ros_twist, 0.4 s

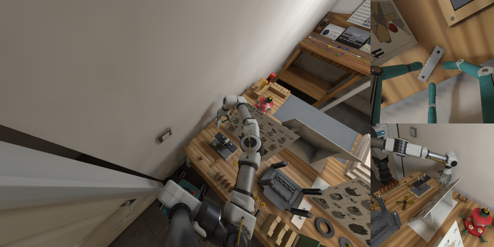R 701 68 48, 0 0 -100, -31 95 0, 44, tips 0 -28 200, 25 14 200, -25 14 199. Base. Camera 86 32 1025, 39 26 -88, 54 -84 0

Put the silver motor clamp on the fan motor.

twist: {linear: {x: 0.001, y: 0.002, z: -0.064}, angular: {x: 0.00, y: 0.00, z: 0.00}}
gripper: {position: 0.043}
thumb: {thumb_x: 0.000, thumb_y: 0.000, thumb_z: 0.000}
index: {index_x: 0.000, index_y: 0.000, index_z: 0.000}
middle: {middle_x: 0.000, middle_y: 0.000, middle_z: 0.000}
cmd_vel: {linear: {x: 0.000, y: 0.000}, angular: {z: 0.000}}
